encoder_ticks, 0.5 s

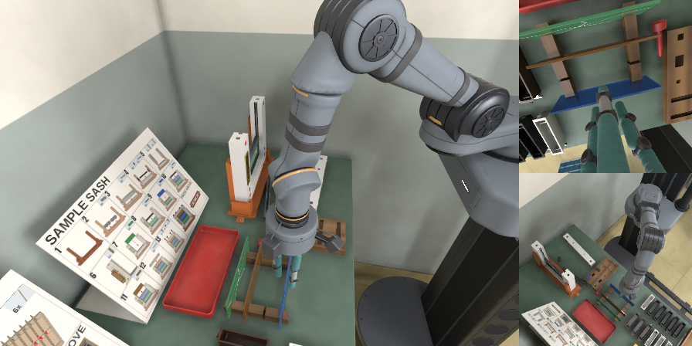R joints -24 -3 50 119 -5 12 0, 492 207 842, 0 0 -100, 44 -90 1, 31. Torso joints 825. Base. Camera 478 600 1468, 14 -76 -64, -99 -15 -3
1780,2008,2620,3401,1991,2189,2045,31,825,0,0,2048

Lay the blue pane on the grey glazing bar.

1783,2008,2656,3393,2009,2154,2043,31,825,0,0,2048
